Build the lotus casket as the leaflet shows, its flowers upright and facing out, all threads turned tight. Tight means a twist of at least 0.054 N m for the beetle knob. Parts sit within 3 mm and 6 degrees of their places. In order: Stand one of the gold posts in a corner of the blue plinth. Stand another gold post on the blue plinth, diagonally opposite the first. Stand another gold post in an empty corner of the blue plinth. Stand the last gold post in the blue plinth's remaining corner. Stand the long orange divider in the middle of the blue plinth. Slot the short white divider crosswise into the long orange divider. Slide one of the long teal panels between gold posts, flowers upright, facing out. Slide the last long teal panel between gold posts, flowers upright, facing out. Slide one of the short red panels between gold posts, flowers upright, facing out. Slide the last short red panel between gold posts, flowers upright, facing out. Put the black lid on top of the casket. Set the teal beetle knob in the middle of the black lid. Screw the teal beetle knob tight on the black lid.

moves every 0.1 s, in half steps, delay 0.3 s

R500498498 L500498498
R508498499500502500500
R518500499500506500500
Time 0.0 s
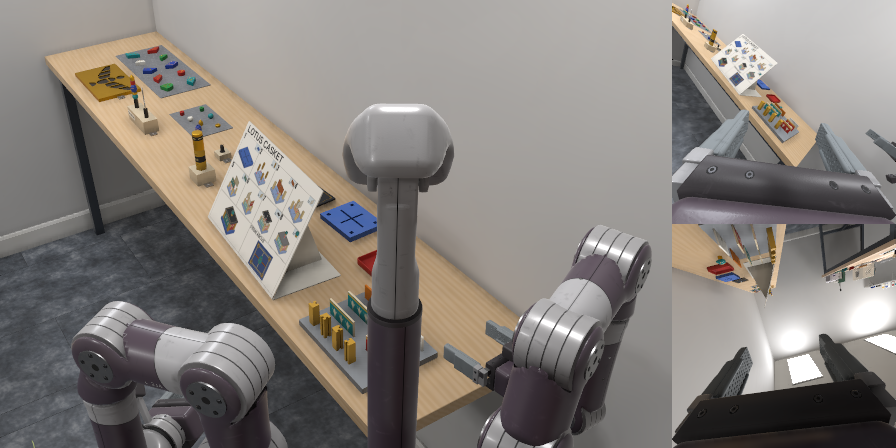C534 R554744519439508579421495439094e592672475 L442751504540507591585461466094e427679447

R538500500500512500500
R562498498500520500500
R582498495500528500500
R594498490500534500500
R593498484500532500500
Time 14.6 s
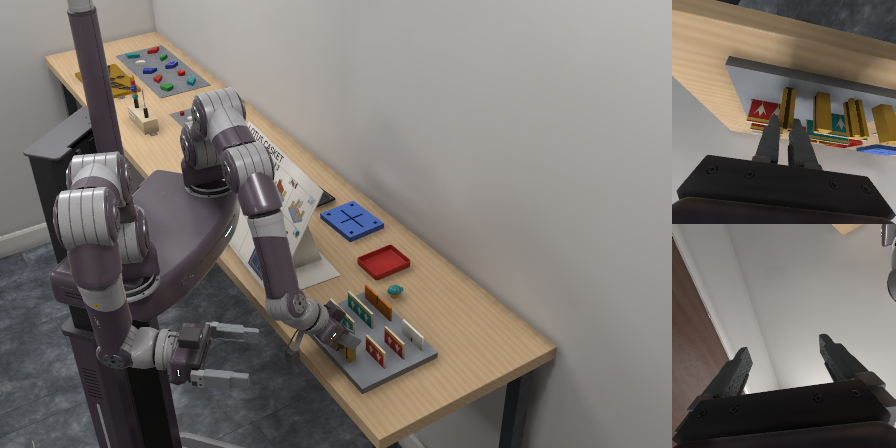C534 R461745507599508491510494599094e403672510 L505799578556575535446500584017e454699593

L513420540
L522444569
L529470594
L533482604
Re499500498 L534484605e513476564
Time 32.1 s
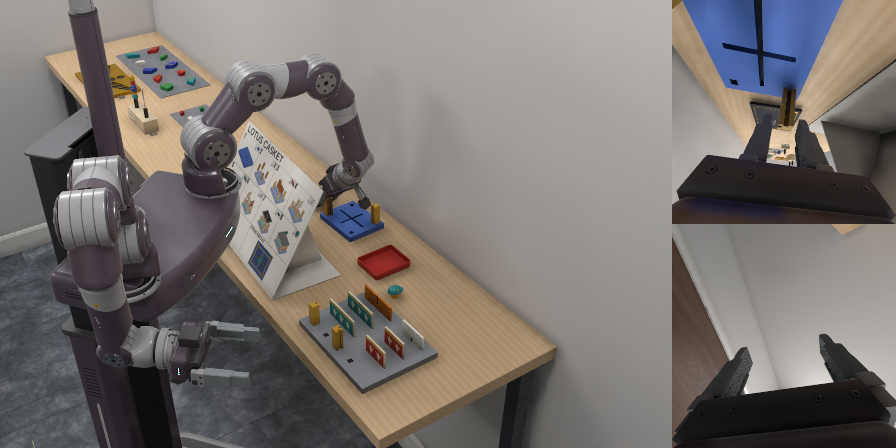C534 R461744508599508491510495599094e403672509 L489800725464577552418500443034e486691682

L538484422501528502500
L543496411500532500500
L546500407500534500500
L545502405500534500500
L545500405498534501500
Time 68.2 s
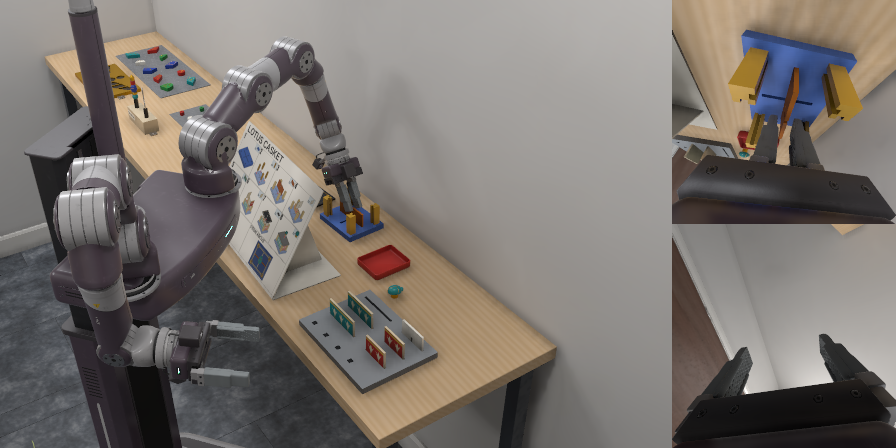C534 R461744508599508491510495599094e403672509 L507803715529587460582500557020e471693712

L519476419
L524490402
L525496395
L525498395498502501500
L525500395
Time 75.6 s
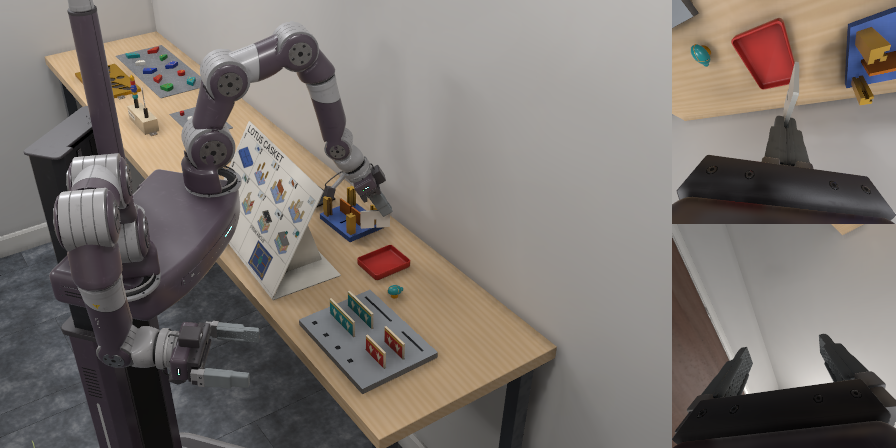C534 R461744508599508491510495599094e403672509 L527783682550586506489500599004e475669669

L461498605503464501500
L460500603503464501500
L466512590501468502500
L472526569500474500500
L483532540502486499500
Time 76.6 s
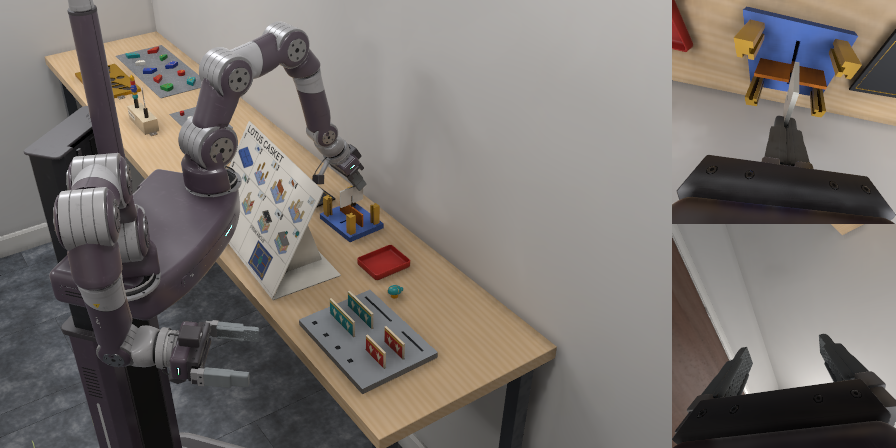C534 R461744508599508491510495599094e403672509 L512790722541586529443500582004e469675688

hold
hold
L499498498
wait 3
L497504499501500502500
L497508497
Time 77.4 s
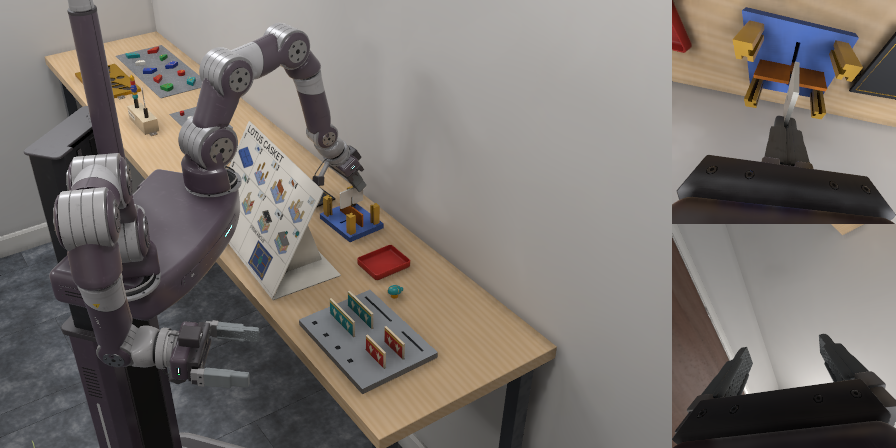C534 R461744508599508491510495599094e403672509 L512791722542586529443500582004e469676689

L497506499
L499506498
L499506498
L497506499
hold
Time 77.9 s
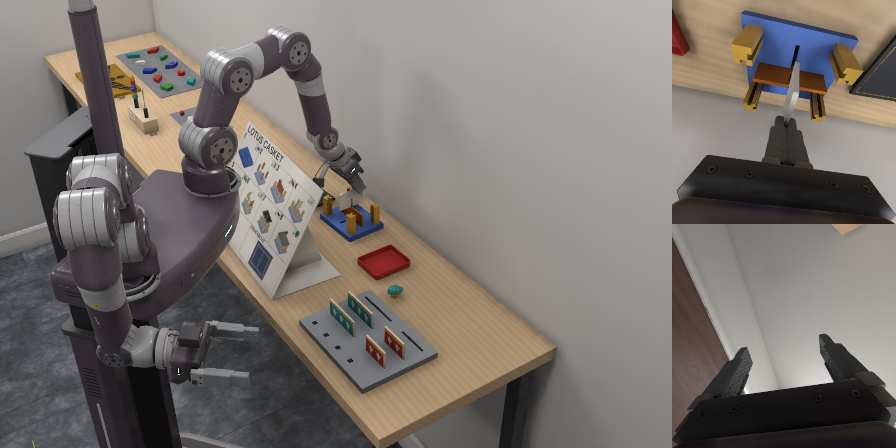C534 R461744508599508491510495599094e403672509 L512792722541586529443499582004e470677689

L498500501
hold
hold
L498506501
L497514499
L499516498
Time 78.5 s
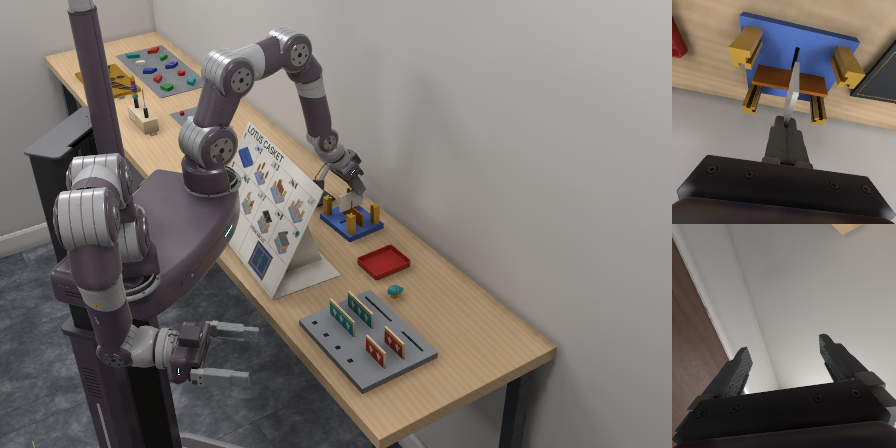C534 R461744508599508491510495599094e403672509 L512793722541586529443499582004e470678689

L500516500
L500512500
L498508501
L499504498
L498502496
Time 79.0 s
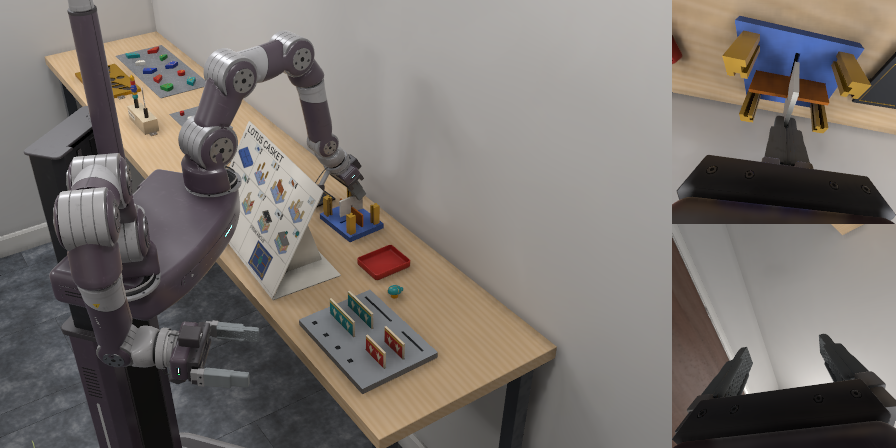C534 R461744508599508491510495599094e403672509 L512797722541587529443499582004e472681690

L498500501
L500502504
L499502503
L498500496
L498500496
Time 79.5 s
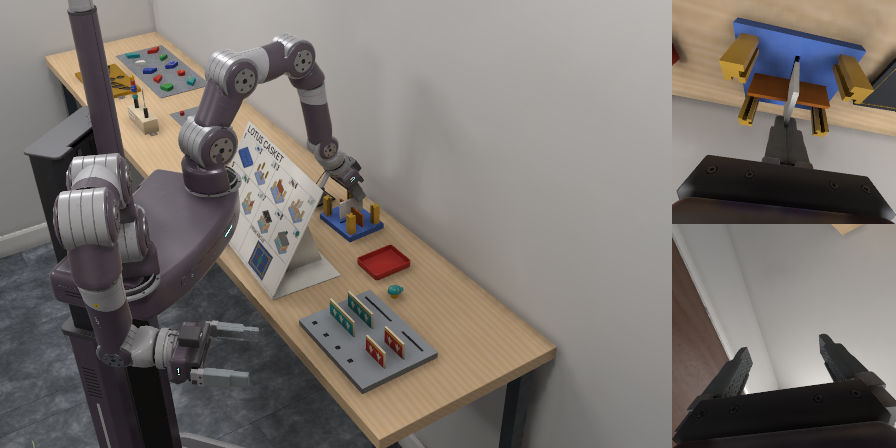C534 R461744508599508491510495599094e403672509 L512799722541586529443499582004e472683690

L498502501
L498502501
hold
hold
L498504501
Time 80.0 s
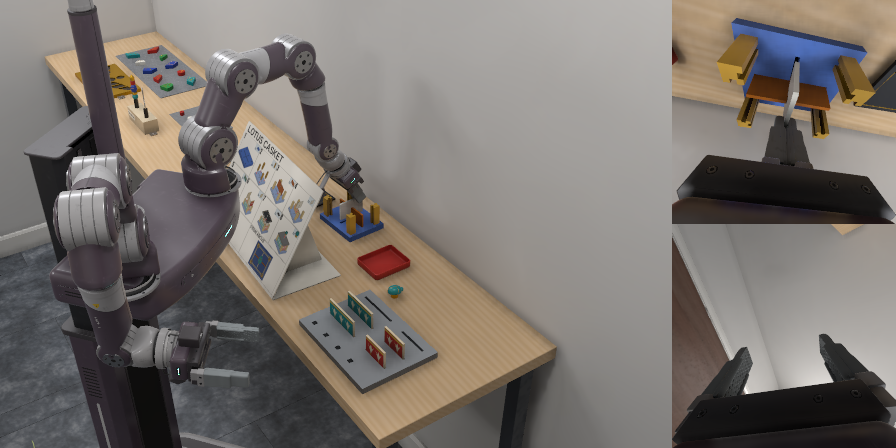C534 R461744508599508491510495599094e403672509 L512799722541586529443499582004e472683691

L497508499
L499508498
L500506500
L499504498
L499502498
L498502501
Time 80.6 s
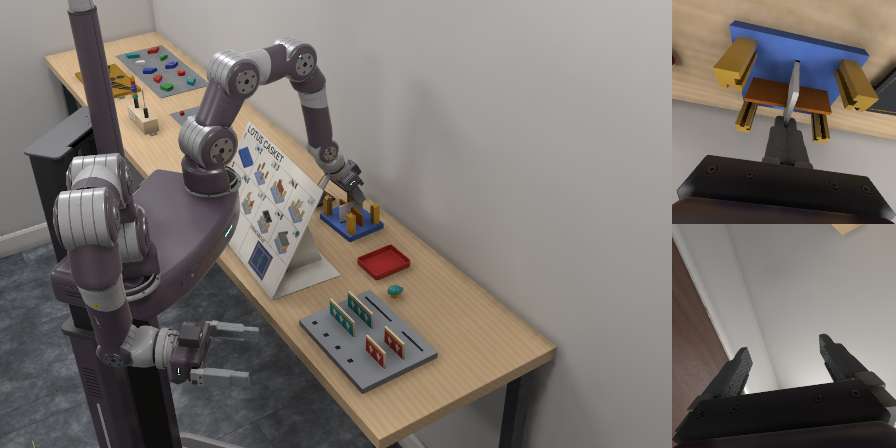C534 R461744508599508491510495599094e403672509 L512801722541586529443499582004e473685691

L497502503
L498500501
L501500497
L501502497
L498504501
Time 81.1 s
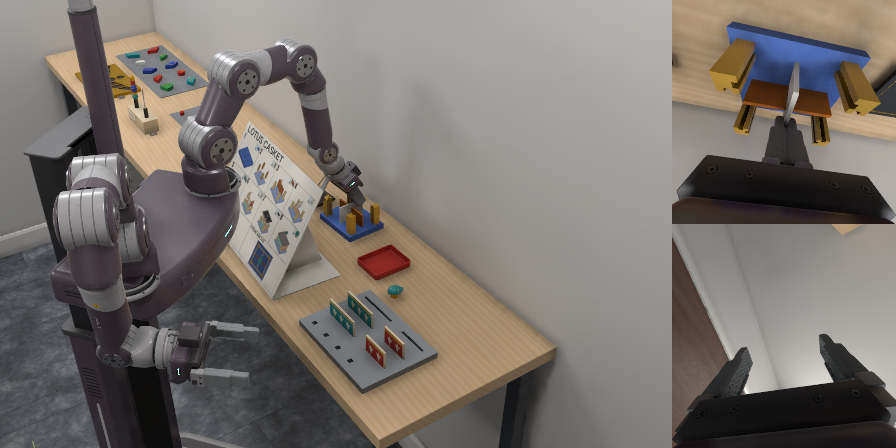C534 R461744508599508491510495599094e403672509 L512802722541587529443499582004e473686692

L498508501
L498512501
L497514499
L497514497
hold
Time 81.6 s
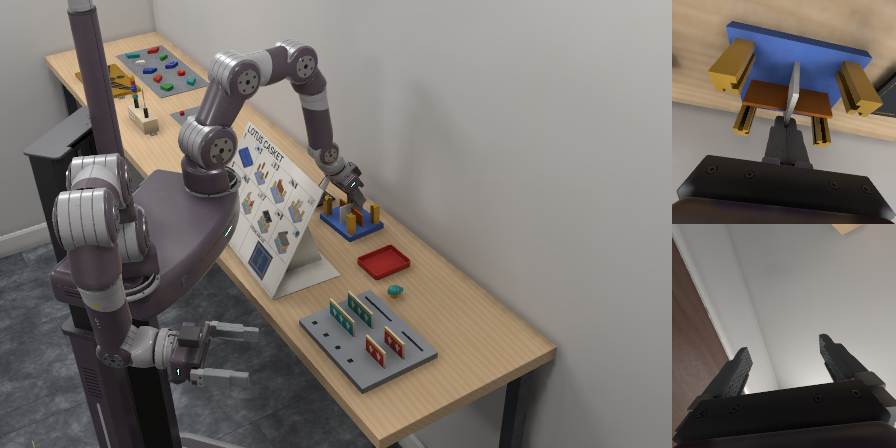C534 R461744508599508491510494599094e403672509 L512803722541586529443499582004e473686692

hold
L494494496
L492482497
L497482499
hold
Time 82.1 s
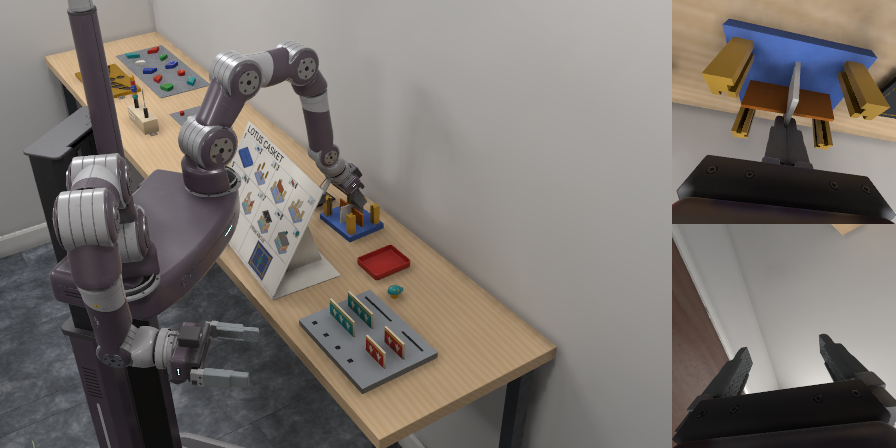C534 R461745508599508491510495599094e403672509 L512804722541586530443499582004e474688692

L496500502
L496502502
L499502498
L502500495
L499500498
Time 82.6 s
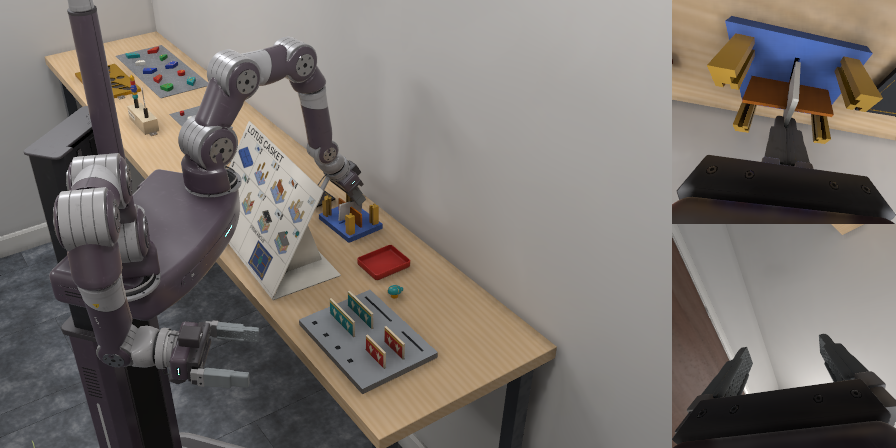C534 R461744508599508491510495599094e403672509 L512802722541586530443499582004e473685691

L496502502
hold
L497502499
hold
hold
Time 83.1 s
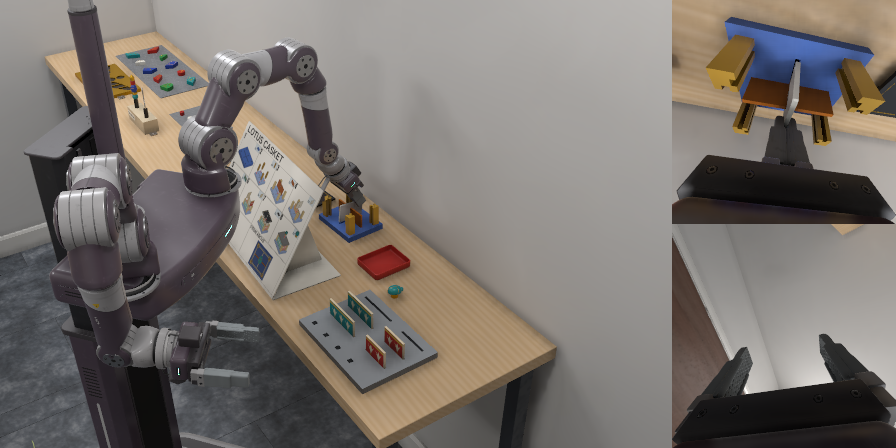C534 R461744508599508491510495599094e403672509 L512802722541586529443499582004e473686692

hold
L499506498
L499510498
L497510499
L498508501
L498504501
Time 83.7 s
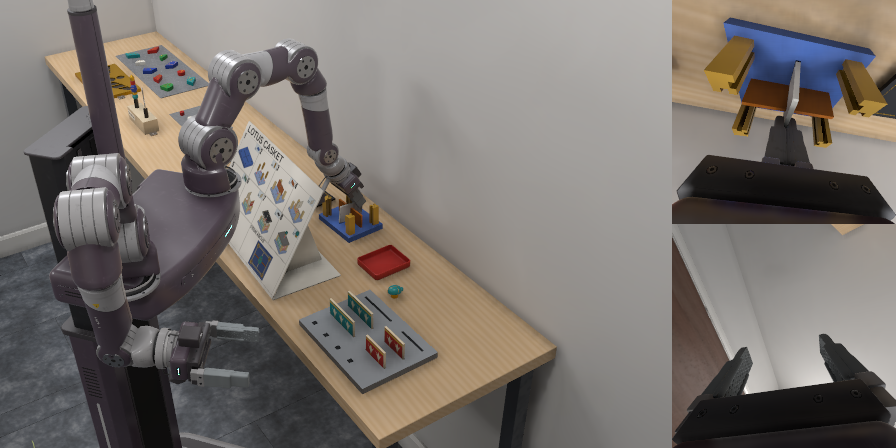C534 R461744508599508491510495599094e403672509 L512803722541586530443499582004e473687692

hold
hold
L498500501500500500516
hold
hold
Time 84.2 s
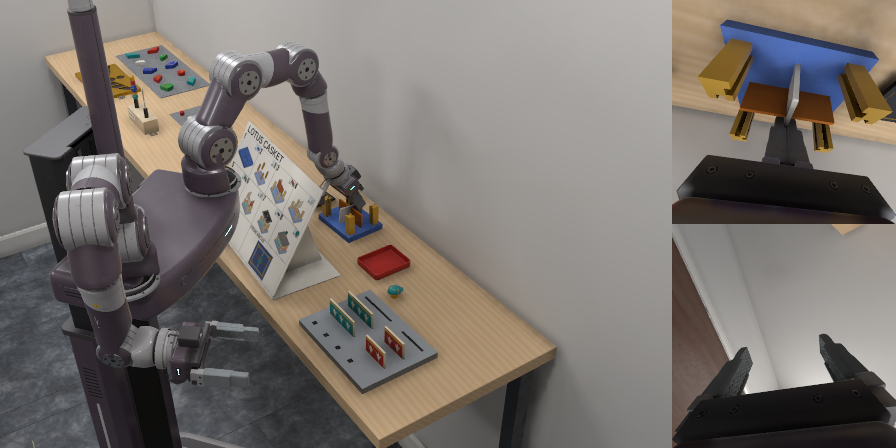C534 R461744508599508491510495599094e403672509 L512805722541586529443499582004e474688692

hold
L500496500
L499484498
L497468497
L495448494
L497436488500504500500
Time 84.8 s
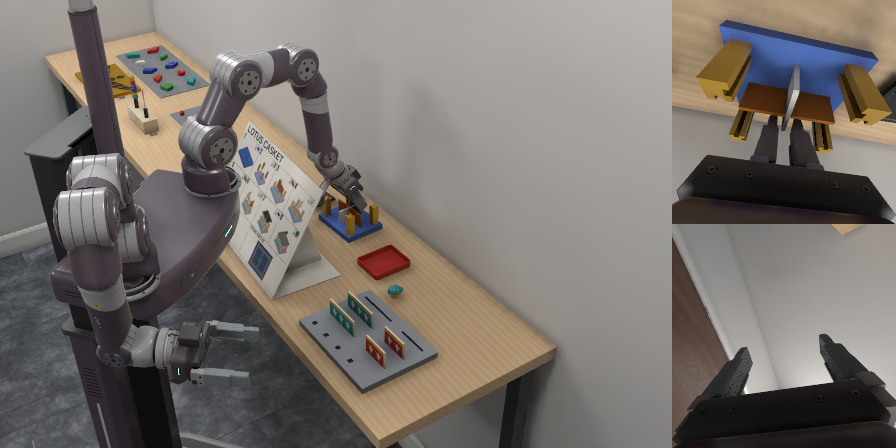C534 R461744508599508491510495599094e403672509 L512805722541586529443499582020e474688692

L510446467500514500500
L525460443498524501500
L539472426498532501500
L544480417500536500500
L544486412500538500500
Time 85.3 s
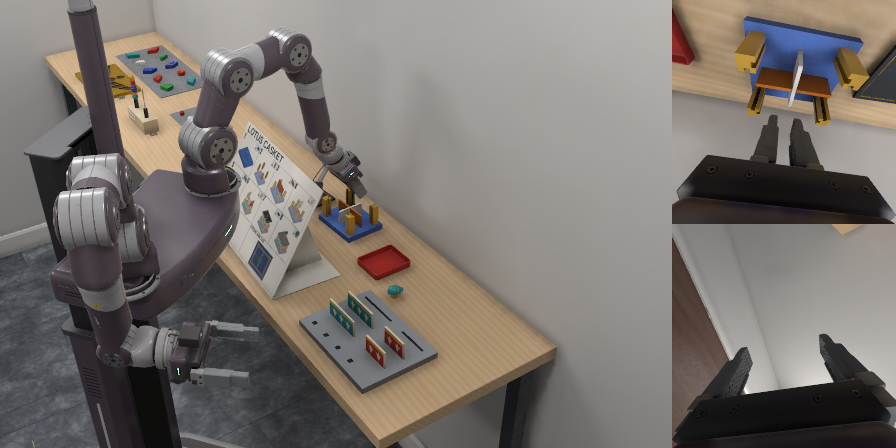C534 R461744508599508491510495599094e403672509 L512792718542586528447499585020e470677687

L544484412497538499500
L542484413497538499500
L542484413500538500500
L542486411500538500500
L542486411497538499500
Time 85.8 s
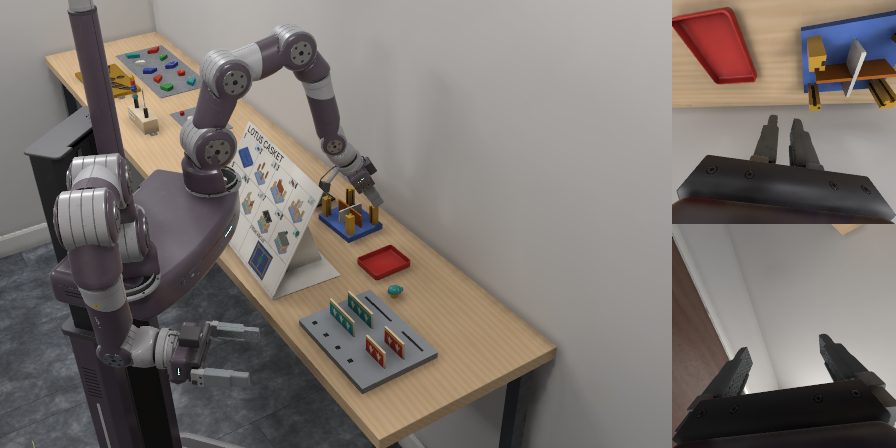C534 R461744508599508491510495599094e403672509 L524787696548587513476499597020e474672677

L541484414497538499500
L540484412497538499500
L533488413498538501500
L525492412498538501500
L510498410497538499500
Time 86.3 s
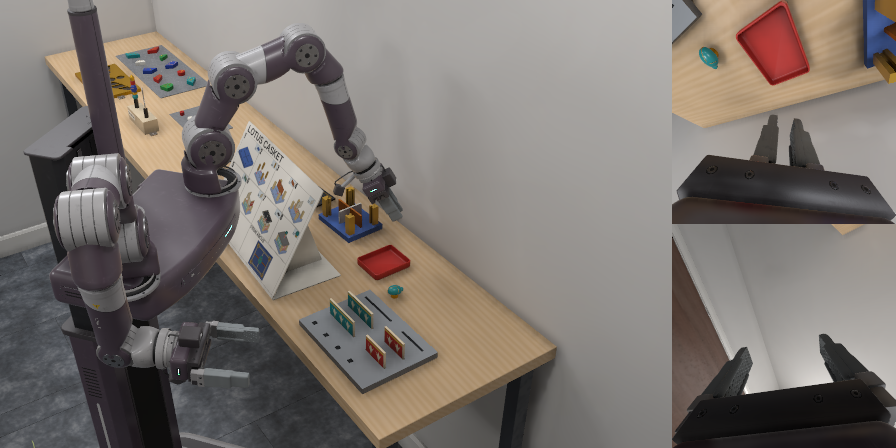C534 R461745508599508491510494599094e403672509 L536782673550587496511499599020e480669667

L496502408497538499500
L481510408497536499500
L465518406498536501500
L450524408500536500500
L439528413499536498500
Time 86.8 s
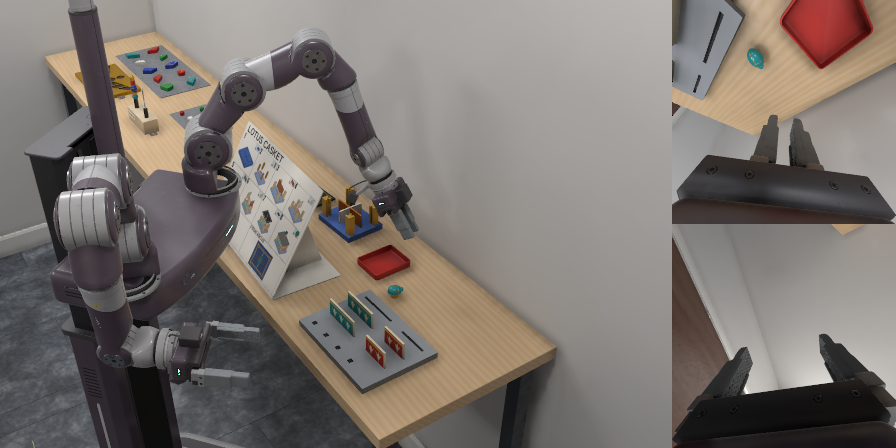C534 R461745508599508491510494599094e403672509 L541781649545587479544499590020e485668658

L432530416497534499500
L429530420498532501500
L429530433498530501500
L428528447498526501500
L441522465498520501500
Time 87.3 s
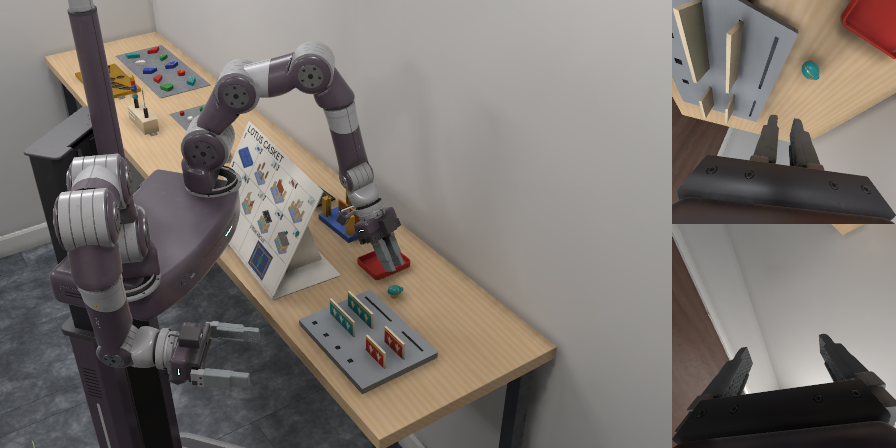C534 R461745507599508491510494599094e403672509 L528788624536587465571499571020e485672646

L456516480498514501500
L474508492
hold
hold
hold
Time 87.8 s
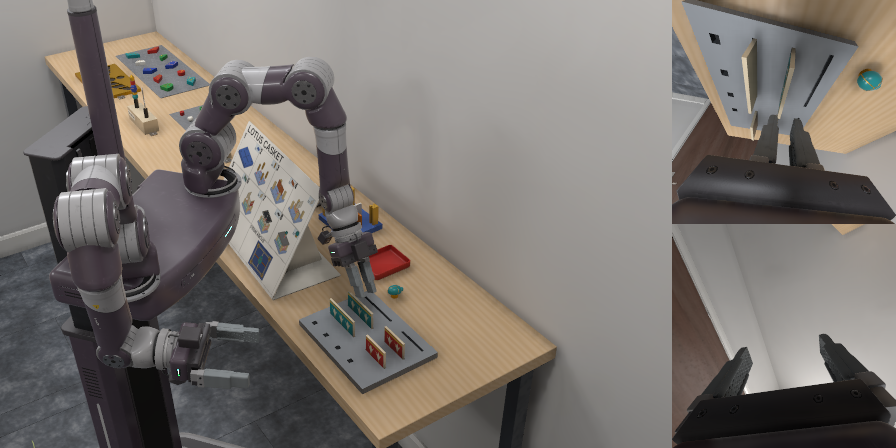C534 R461745507599508491510494599094e403672509 L512795611528587458584500555020e484677638

hold
hold
hold
L497498503
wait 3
L499514503
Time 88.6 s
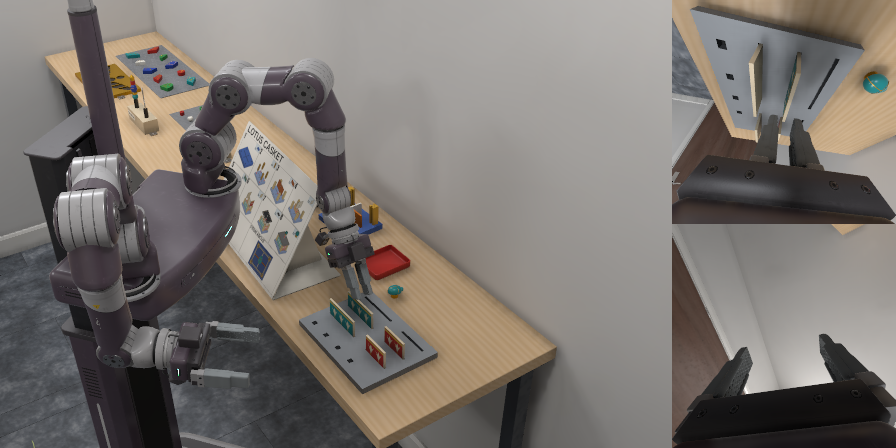C534 R461745507599508491510494599094e403672509 L511795611527587458584500554020e484677638

L500528504
L501534502
L502532499
L502522499
L498510501
L498502501501500497500
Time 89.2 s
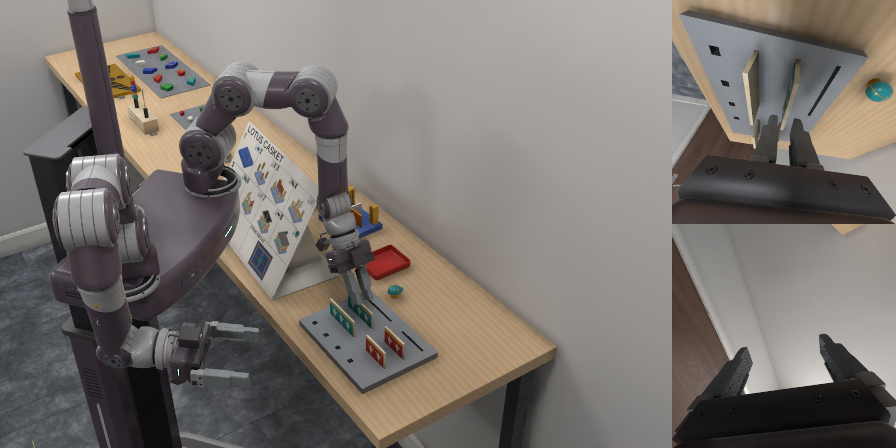C534 R461745507599508491510494599094e403672509 L511800611527587458584500554020e486682638

hold
hold
L499498503500500500480
hold
hold
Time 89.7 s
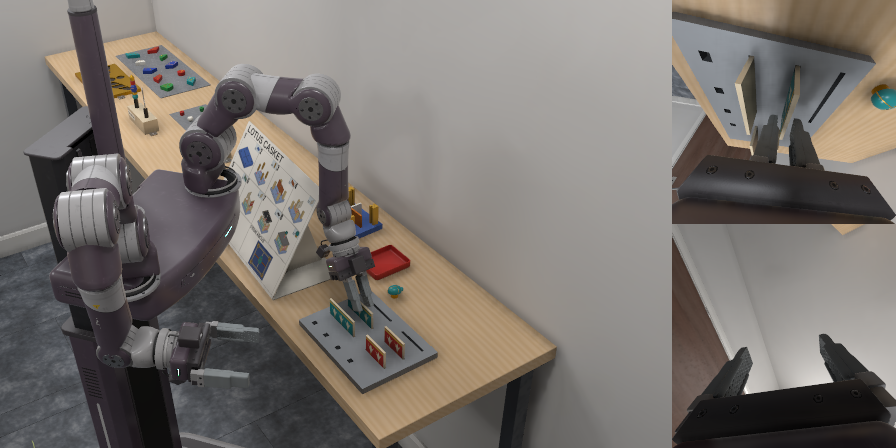C534 R461745507599508491510494599094e403672509 L512804610528587458584499554020e487685637

hold
hold
hold
L498486501
L498468501
L499448503
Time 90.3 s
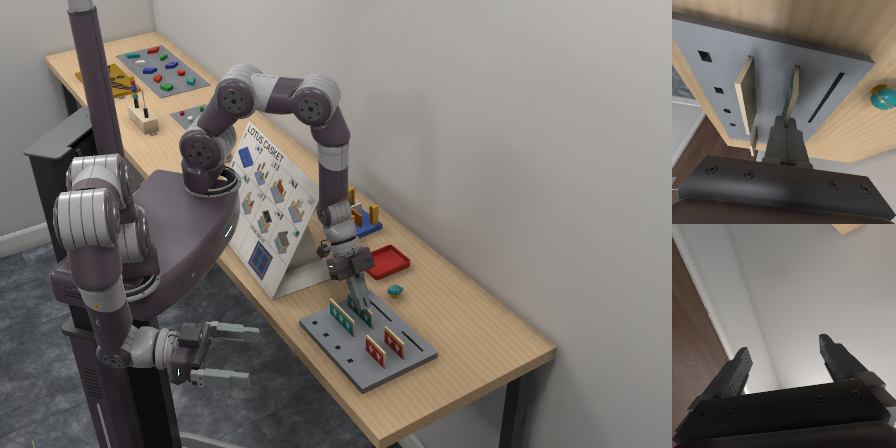C534 R461745507599508491510494599094e403672509 L512804611528587458584499554004e487685637

L499432503
L509422509
L523422518499500498500
L550448534502500495500
L575476550506500493500
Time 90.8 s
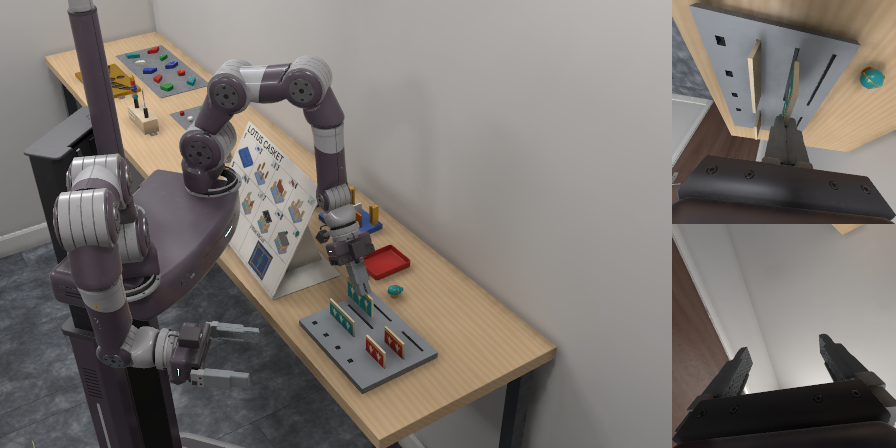C534 R461745507599508491510494599094e403672509 L512791611528587458584499554004e483675638

L589492557506498493500
L590496560507498490500
L582498566506498489500
L571498576506498489500
L546496589508498488500
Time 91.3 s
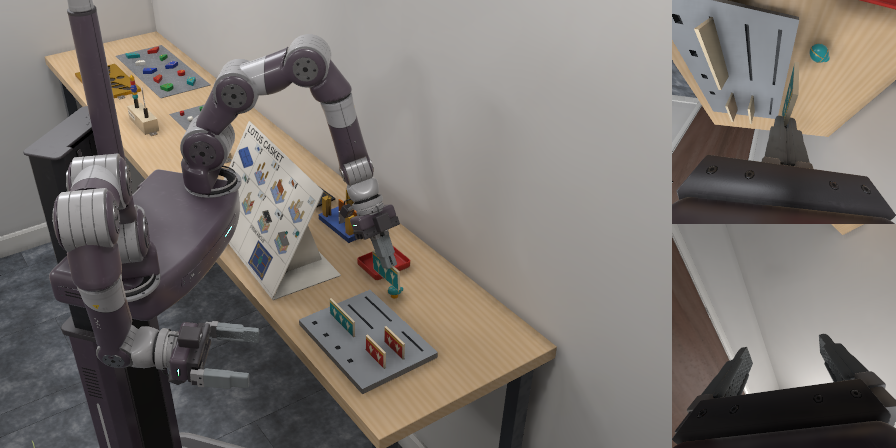C534 R461745507599508491510494599094e403672509 L529782622532586461584493554004e483667646

L519496597508496488500
L486498596507496490500
L459498590506498493500
L442498585506500493500
L435500579505500496500
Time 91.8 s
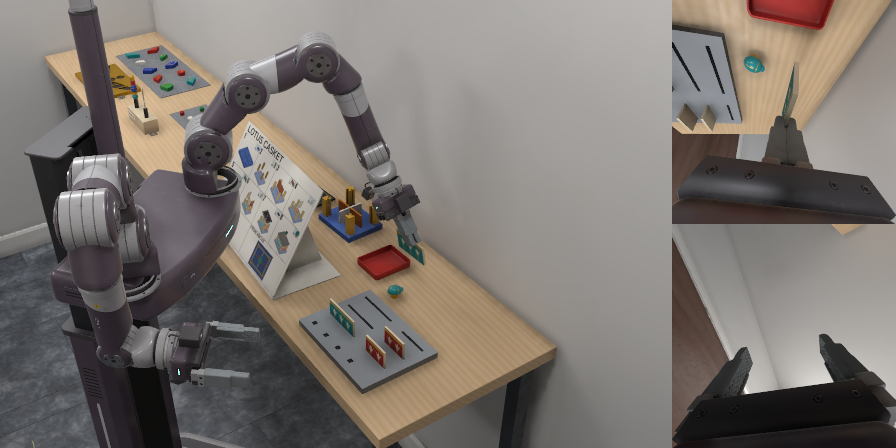C534 R461745508599508491510494599094e403672509 L542781645541585467582481555004e487670658

L432500578505498496500
L432500578503498497500
L433500580503498497500
L435500581
L438500582502500499500
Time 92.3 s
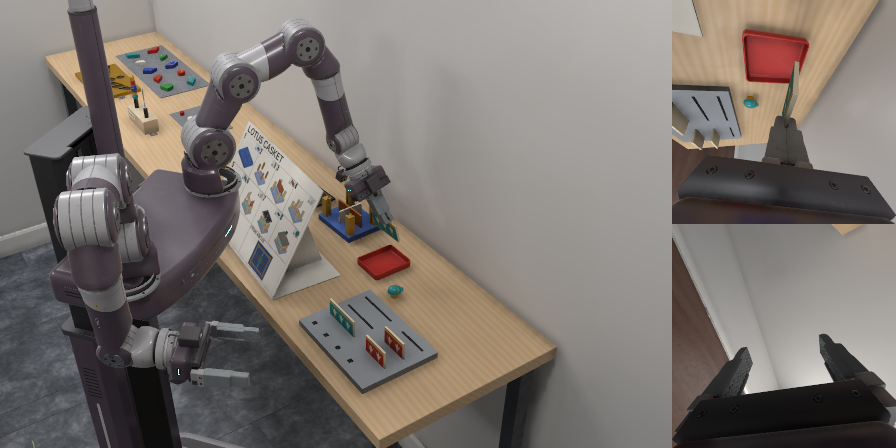C534 R461745508599508491510494599094e403672509 L526781668547584471580475555004e479668673

L441500583
L442500585
L443500584
L448502576
L457506565
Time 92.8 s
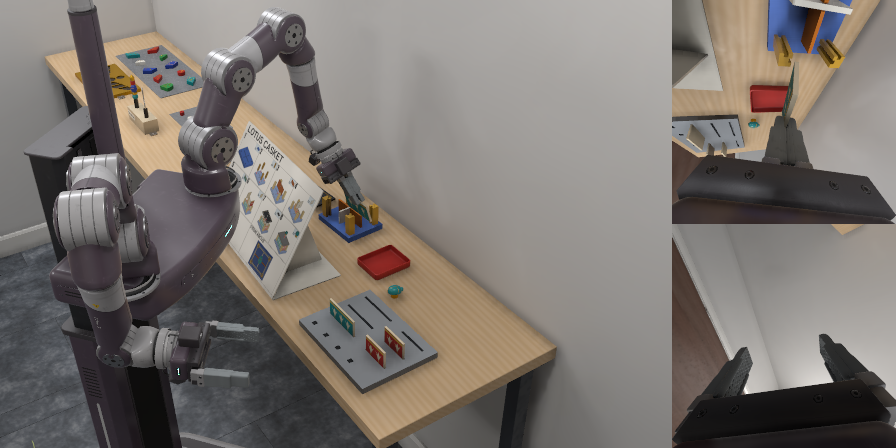C534 R461744508599508491509495599094e403672509 L509781690548583472579472555004e467667690

L471516543
L487522519
L496516506
hold
L499500498
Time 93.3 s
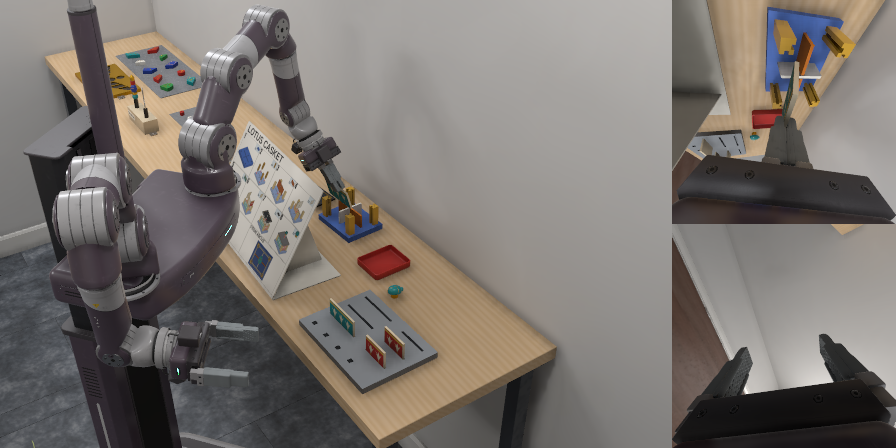C534 R461744508599508491510495599094e403672509 L498784707548583472579473555004e458670703

hold
hold
L494504496
L490508491502500499500
L491506491
L496504495
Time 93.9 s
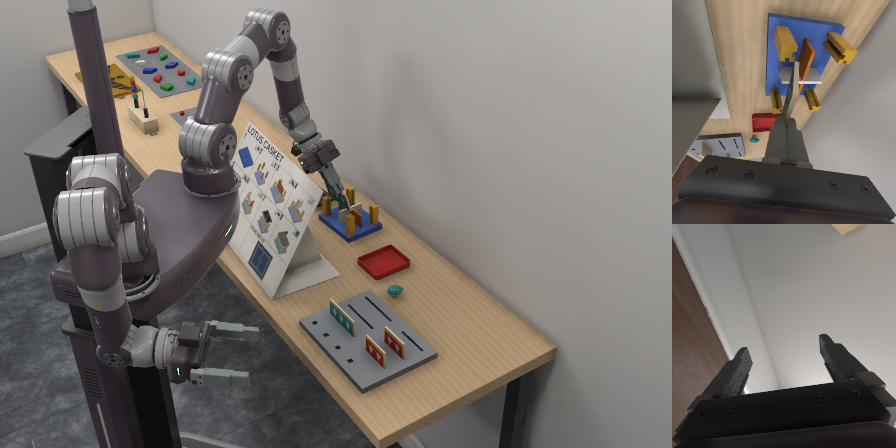C534 R461744508599508491510495599094e403672509 L498785708548583473579473555004e458672704

L497504497
hold
L497500499
L497500497
L496500495
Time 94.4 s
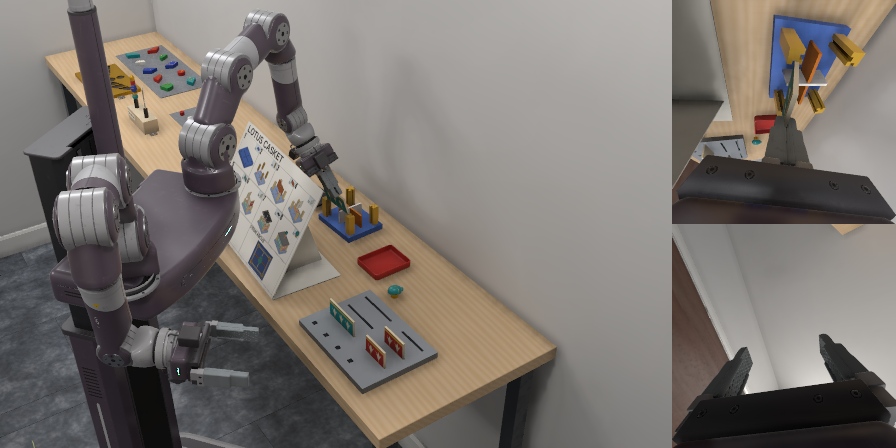C534 R461744508599508491510495599094e403672509 L496787706548584473579472554004e458673704

L497500497498500501500
L503498501491500510500
L510498507486500522500
L513500510482500528500
L513500510484500527500
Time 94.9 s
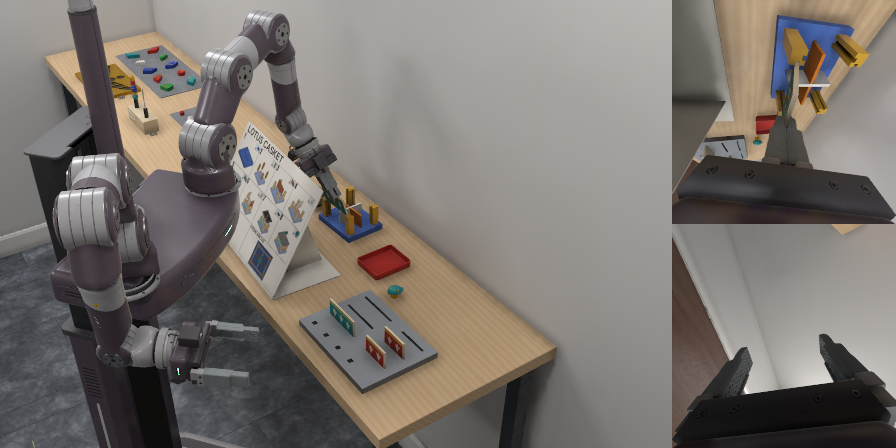C534 R461744508599508491510495599094e403672509 L496788706548584473579473555004e458673705

L508500508488500518500
L503500503493498510500
L500498500
hold
L497498499500500500500
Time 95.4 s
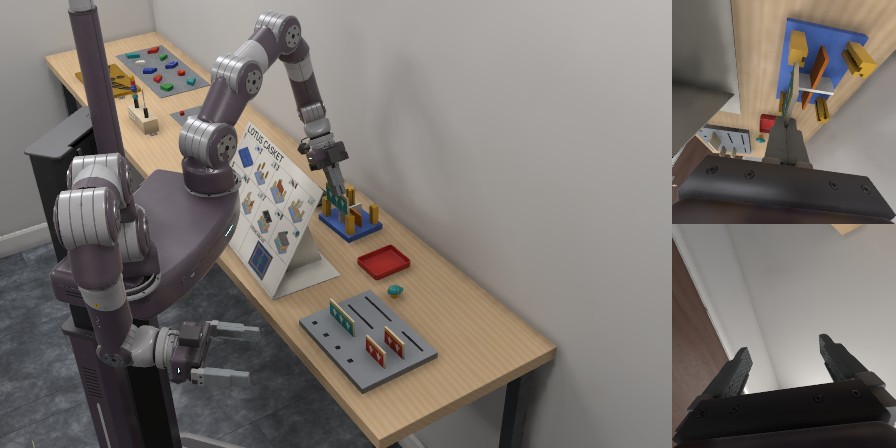C534 R461744508599508491510495599094e403672509 L498788708530587461583497556004e464675706

hold
hold
hold
hold
L499498498
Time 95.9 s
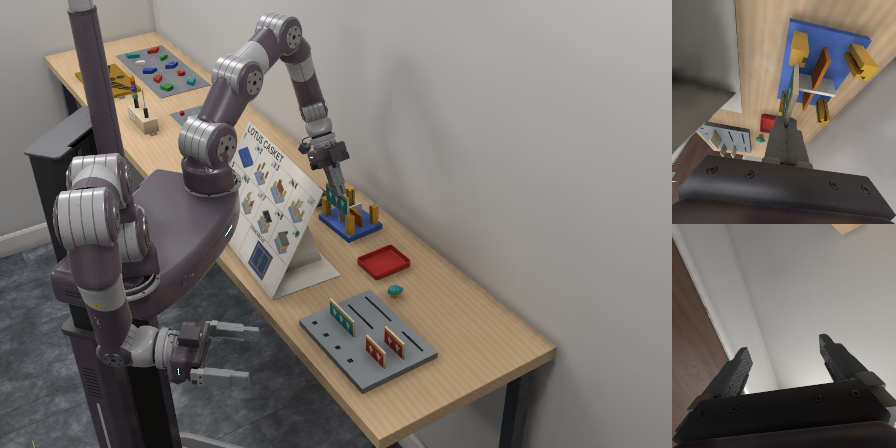C534 R461744508599508491510495599094e403672509 L499788708528587460582500557004e465675706

L501498497
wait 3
L497504499
L497510497
L497514499
L497516499
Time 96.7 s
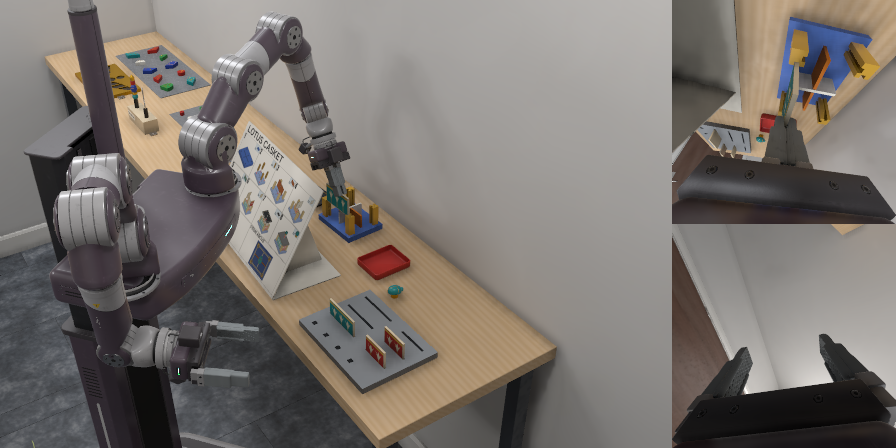C534 R461744508599508491510495599094e403672509 L499788708528587460582500557004e465675706

L500522500
L500528500
L500530500
L500530500
L500526500
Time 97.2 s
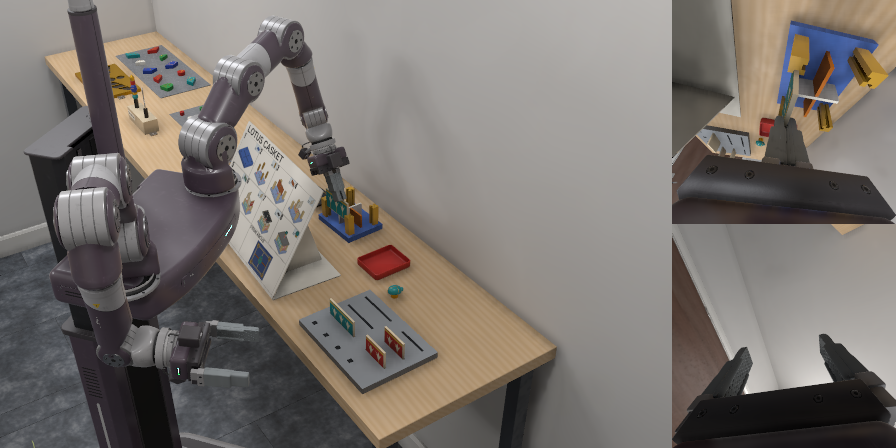C534 R461744508599508491510495599094e403672509 L499793707528587460582500557004e466679708

L497518499
L498510501
L500506500
hold
hold
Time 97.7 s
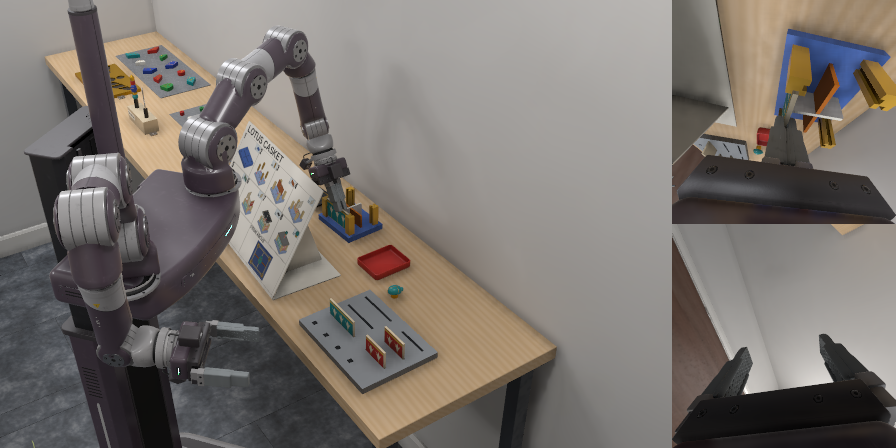C534 R461744508599508491510495599094e403672509 L499800708528587460582500557004e468685710

hold
L499500498500500500516
hold
hold
hold
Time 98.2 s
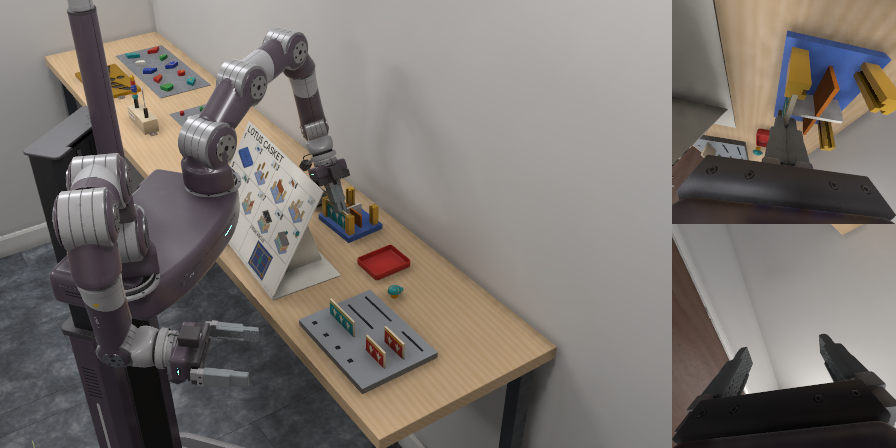C534 R461744508599508491510495599094e403672509 L499801708529587460582500557004e468686710

L497496499
L496484502
L498468501
L509456491
L524452476
L546468451
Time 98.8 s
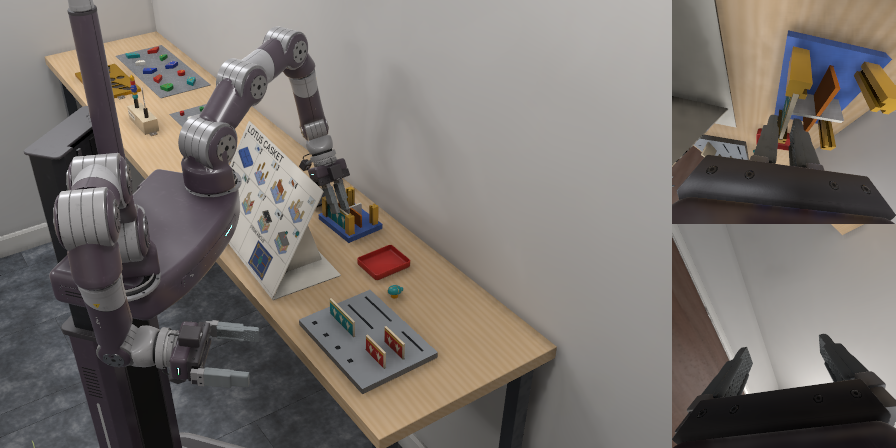C534 R461744508599508491510495599094e403672509 L499800708529587460582499557020e467685710

L566488431
L574498425
L576500425
L574500425
L575498423
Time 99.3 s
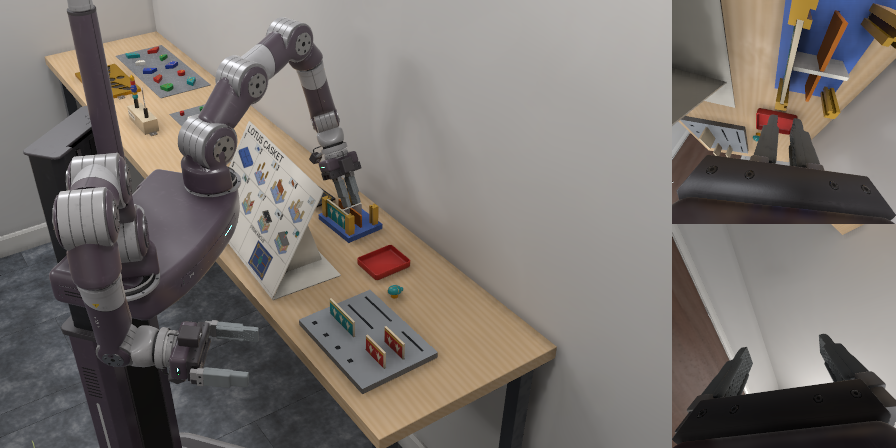C534 R461744508599508491510495599094e403672509 L508791698528587460582500557020e473678701

L575498423500502500500
L575498423
L574498421499500498500
L572498420
L564498417
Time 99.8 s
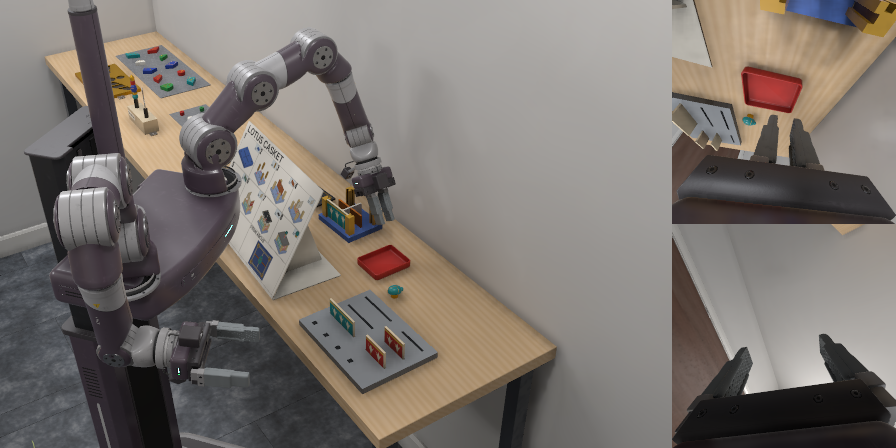C534 R461744508599508491510495599094e403672509 L529791678528587460582500557020e486679686

L552498409
L526498401499502498500
L500498397
L471498401
L445498411
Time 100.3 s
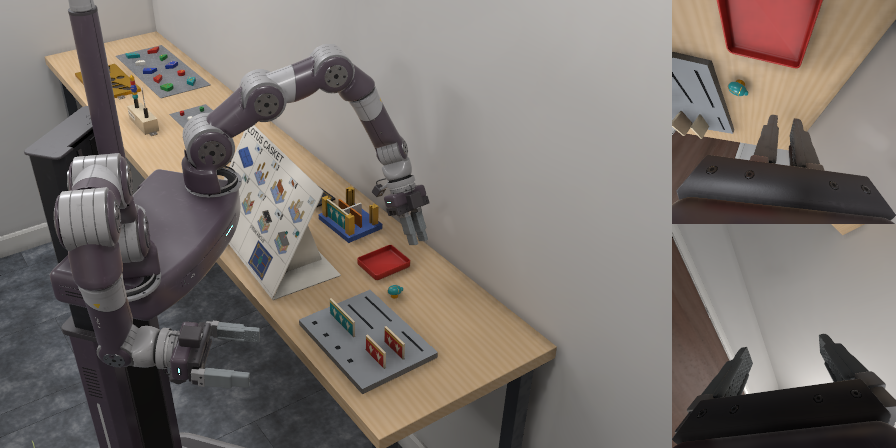C534 R461745508599508491510495599094e403672509 L548791655528587460583500556020e495683669

L426498421499502498500
L415498433
L411498437498504501500
L411500439
L410502440
